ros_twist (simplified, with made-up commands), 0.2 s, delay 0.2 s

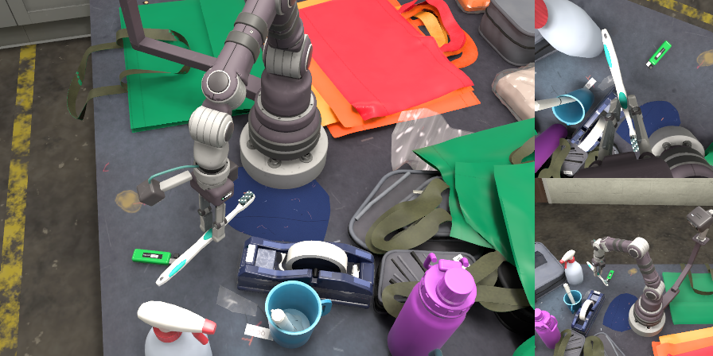R 281 44 156, 13 0 -99, -20 -98 -3, 12. Camera 562 309 777, -51 -32 -80, -53 85 0

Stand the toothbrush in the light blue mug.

twist: {linear: {x: -0.011, y: 0.053, z: 0.051}, angular: {x: 0.29, y: 0.54, z: -0.37}}
gripper: {position: 0.000}
